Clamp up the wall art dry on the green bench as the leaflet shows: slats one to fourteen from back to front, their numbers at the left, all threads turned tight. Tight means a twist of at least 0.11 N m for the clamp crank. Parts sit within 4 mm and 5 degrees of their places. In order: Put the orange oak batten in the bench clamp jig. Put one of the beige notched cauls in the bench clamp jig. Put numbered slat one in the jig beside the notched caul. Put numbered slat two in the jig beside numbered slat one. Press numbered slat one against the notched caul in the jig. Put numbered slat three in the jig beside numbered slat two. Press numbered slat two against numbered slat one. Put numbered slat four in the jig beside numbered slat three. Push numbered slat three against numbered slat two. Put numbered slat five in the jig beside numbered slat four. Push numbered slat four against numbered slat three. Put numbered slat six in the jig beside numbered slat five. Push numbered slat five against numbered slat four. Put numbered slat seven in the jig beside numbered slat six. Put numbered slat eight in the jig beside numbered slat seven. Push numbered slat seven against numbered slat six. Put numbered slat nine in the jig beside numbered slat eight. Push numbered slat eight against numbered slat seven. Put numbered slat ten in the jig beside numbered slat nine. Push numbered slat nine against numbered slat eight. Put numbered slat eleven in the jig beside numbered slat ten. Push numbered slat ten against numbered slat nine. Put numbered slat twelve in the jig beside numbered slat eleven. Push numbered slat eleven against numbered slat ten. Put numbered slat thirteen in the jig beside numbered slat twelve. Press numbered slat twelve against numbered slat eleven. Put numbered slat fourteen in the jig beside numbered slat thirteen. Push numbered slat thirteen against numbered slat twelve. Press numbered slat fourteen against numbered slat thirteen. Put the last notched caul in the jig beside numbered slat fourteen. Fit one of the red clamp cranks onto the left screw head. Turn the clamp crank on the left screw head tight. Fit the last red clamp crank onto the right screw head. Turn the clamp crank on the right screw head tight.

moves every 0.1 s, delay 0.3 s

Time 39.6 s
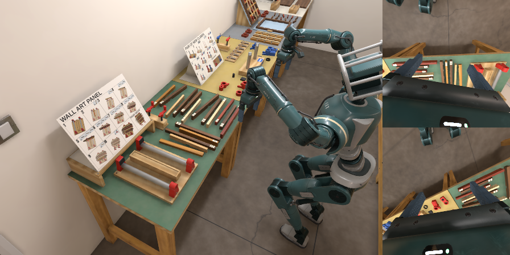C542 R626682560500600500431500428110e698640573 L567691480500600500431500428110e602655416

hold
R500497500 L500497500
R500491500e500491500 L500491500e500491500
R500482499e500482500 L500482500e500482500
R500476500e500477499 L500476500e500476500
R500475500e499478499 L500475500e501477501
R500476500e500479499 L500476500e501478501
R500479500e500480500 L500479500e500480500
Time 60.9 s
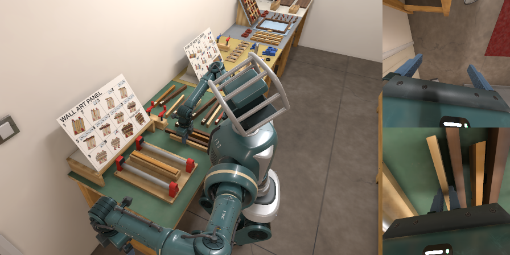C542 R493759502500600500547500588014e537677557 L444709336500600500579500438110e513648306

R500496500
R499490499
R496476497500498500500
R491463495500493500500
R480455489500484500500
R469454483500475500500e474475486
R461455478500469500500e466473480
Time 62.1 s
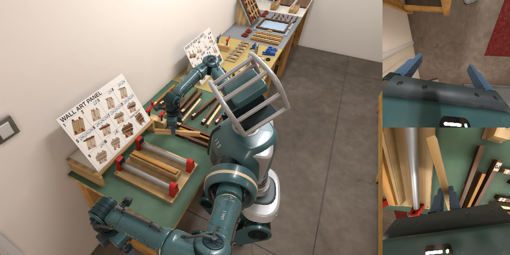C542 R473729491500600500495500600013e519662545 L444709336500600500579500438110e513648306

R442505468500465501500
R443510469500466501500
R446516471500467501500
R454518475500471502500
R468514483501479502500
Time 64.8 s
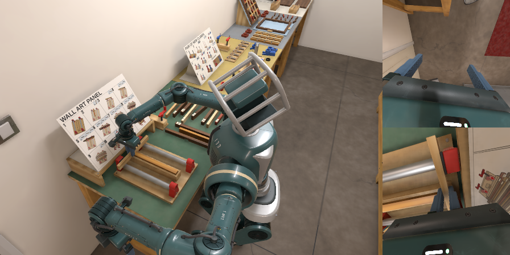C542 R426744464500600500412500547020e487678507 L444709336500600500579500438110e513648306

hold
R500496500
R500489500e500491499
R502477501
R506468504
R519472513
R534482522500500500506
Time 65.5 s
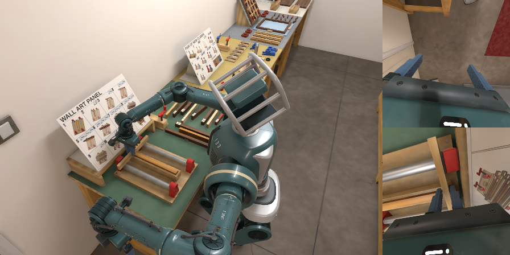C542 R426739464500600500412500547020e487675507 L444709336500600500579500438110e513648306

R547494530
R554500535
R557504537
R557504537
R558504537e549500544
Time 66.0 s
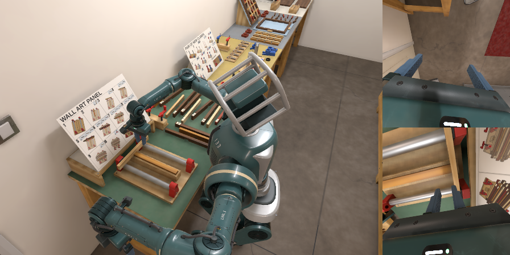C542 R445731477499600500412499547026e499668528 L444709336500600500579500438110e513648306

R559502537e553500539
R558501537
R558501538
R558501537
R558501537
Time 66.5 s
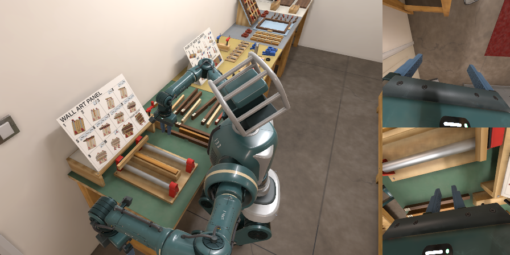C542 R475732497499600500412499547026e526668551 L444709336500600500579500438110e513648306

R558500537
R558500538
R558501538
R558502538
R558506537e579540468
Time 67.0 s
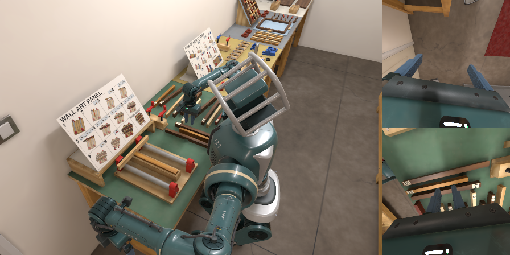C542 R505732517499600500412499547026e566680560 L444709336500600500579500438110e513648306

R557512536e575531458
R556517536500500499500e572507451
R556518537e562488449
R553516535e549492451
R548515532e534500457
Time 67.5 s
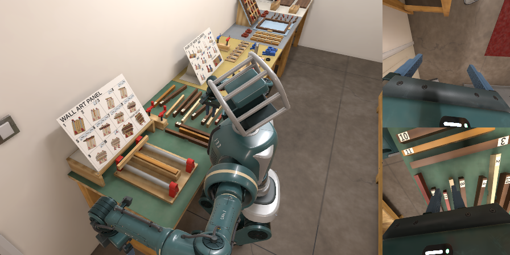C542 R535737536499600500412499547026e609695543 L444709336500600500579500438110e513648306

R533511522
R518506512
R507502504
R502501501
hold
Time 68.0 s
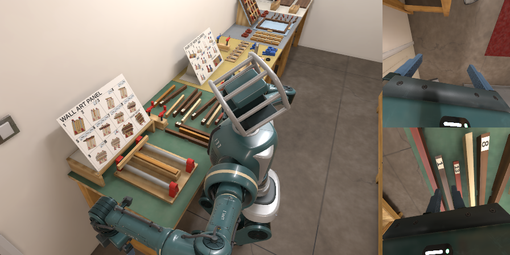C542 R555743549500600500412500547026e626694524 L444709336500600500579500438110e513648306

hold
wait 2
R502505503
R504511507
R506518512
R507522513e499504499
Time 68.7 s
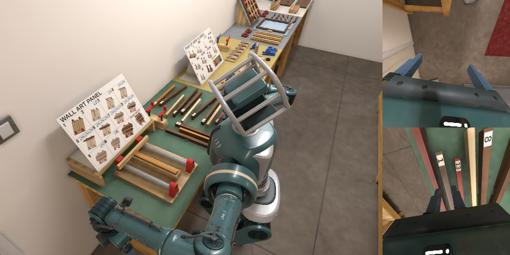C542 R555744550500600500412500547026e626693524 L444709336500600500579500438110e513648306

R505521509500499500500e501505498
R502518504
R500517501e499494503
R500517500e500488504
R501512500e498491504
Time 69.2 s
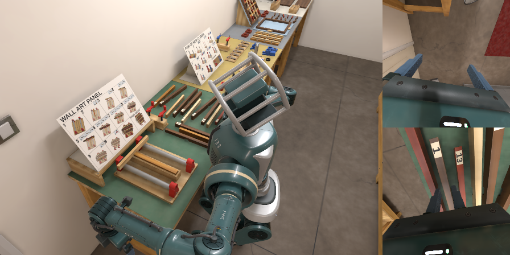C542 R558753555500600500411500546026e626695523 L444709336500600500579500438110e513648306

R500506500
hold
hold
R500500500500500500474
hold
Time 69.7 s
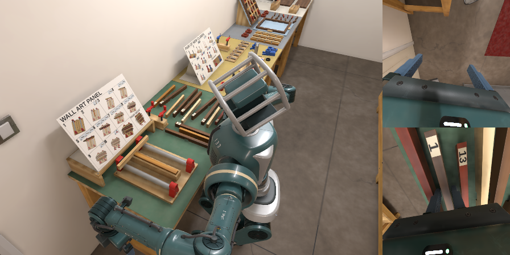C542 R558760555500600500411500546026e626691525 L444709336500600500579500438110e513648306

hold
hold
hold
hold
R500496500
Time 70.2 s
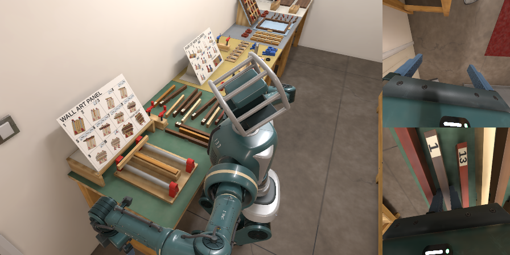C542 R558760555500600500411500546017e626691525 L444709336500600500579500438110e513648306

R499490499
R496478497
R491468494e498498503
R478468484e492498513
R464472475e480500527
R455476468e469499538
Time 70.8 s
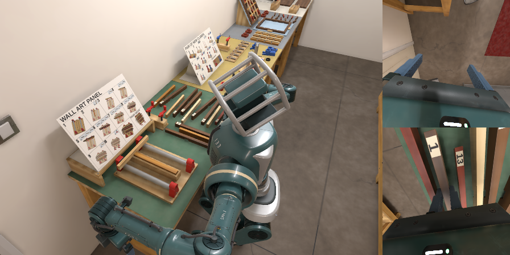C542 R556751554500600500411500546017e626690525 L444709336500600500579500438110e513648306

R450477465500500500500e458497545
R449479463e449496547
R448480463
R448484463
R447489462
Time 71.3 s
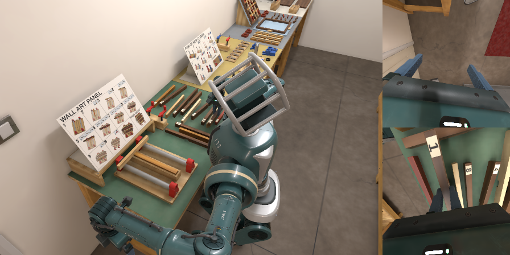C542 R533738537500600501411500546017e608689545 L444709336500600500579500438110e513648306

R446495462
R446499462
R446500462
R445500462e420488495
R445501461
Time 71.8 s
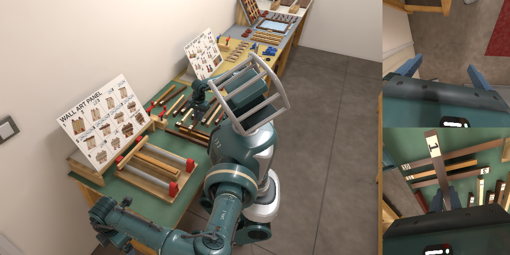C542 R506733517501600501411500546017e566682561 L444709336500600500579500438110e513648306

R445501462
R444501462
R444501462
R444501462
R445502462e448498460
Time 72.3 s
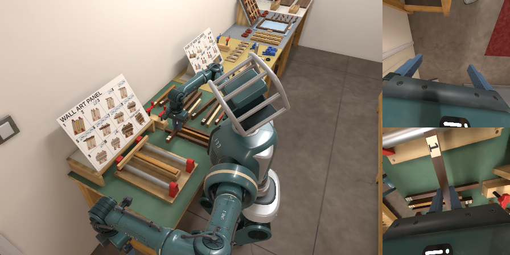C542 R477733496501600500411501546017e526677553 L444709336500600500579500438110e513648306

R445502463e453496456
R444503463e457500453
R448503467e464502453
R454502471e471503456
R468501481
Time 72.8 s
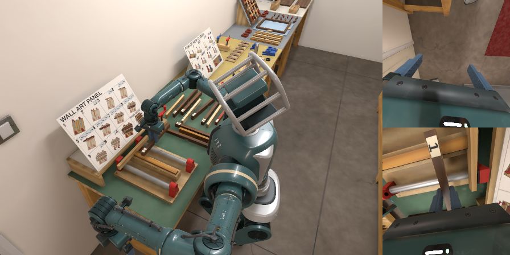C542 R449734475501600500411501546017e499677530 L444709336500600500579500438110e513648306

R482500490
R492501498
hold
hold
R499500502501501500500
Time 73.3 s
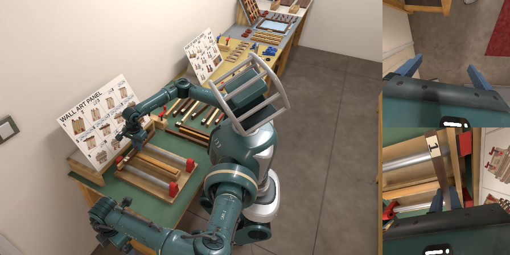C542 R435734465500600500411500546017e490678516 L444709336500600500579500438110e513648306

hold
R500500500
hold
hold
R500502500
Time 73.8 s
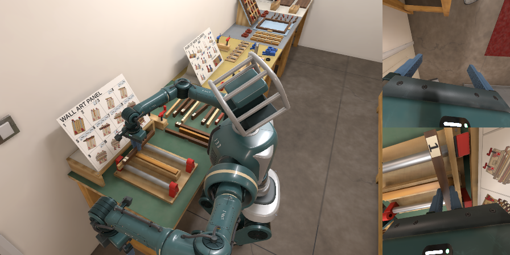C542 R435734465500600501412500547017e490678516 L444709336500600500579500438110e513648306

R500505500499499500500
R501512500
R501518500
R501520500
R500517500
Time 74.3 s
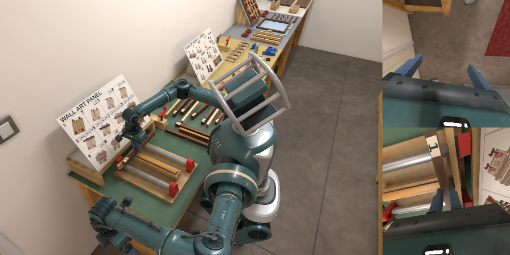C542 R435737465500600500411500546017e490679516 L444709336500600500579500438110e513648306

R500511500
R500506500
R500503500
hold
hold
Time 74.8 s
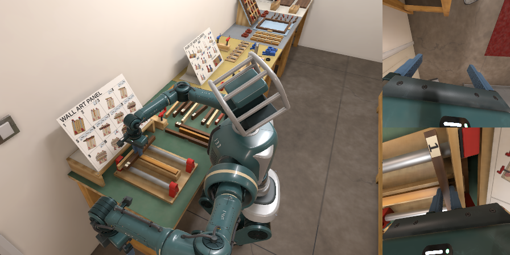C542 R435744465500600500411500546017e490683516 L444709336500600500579500438110e513648306

R500501500500500500510
R500501500500500500505
hold
hold
hold
hold
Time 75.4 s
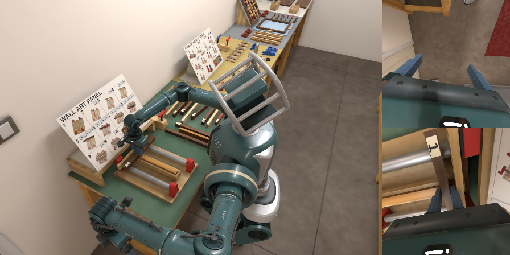C542 R435745465500600500411500546022e490683516 L444709336500600500579500438110e513648306

R500496500
R500491500
R500482500
R502476502
R510474515
R519476530500500500510
R528486544
R533497550
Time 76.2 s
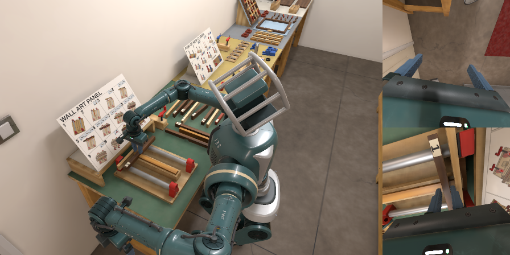C542 R436736466500600500411500546022e492678519 L444709336500600500579500438110e513648306

R535503553
R535504554
R535503554
R535502554e549500533
R536501555
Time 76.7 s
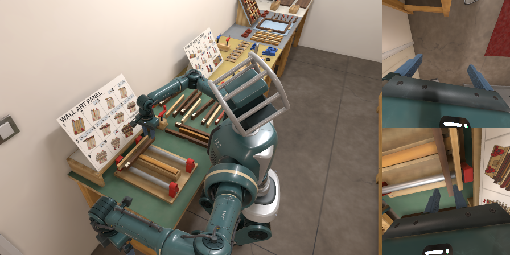C542 R451732491499600500411499546032e511677543 L444709336500600500579500438110e513648306

R535500554
R535501553500499499500
R535502554
R535504553
R534508553
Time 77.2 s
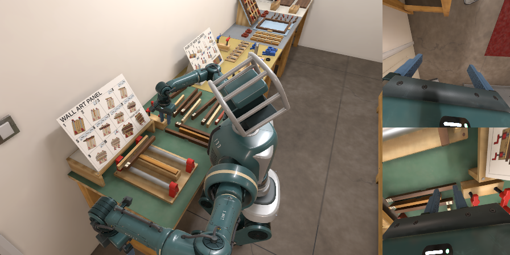C542 R469732519499600500411499546032e538679557 L444709336500600500579500438110e513648306

R533514551
R532519550
R530521545
R527519541
R518513527
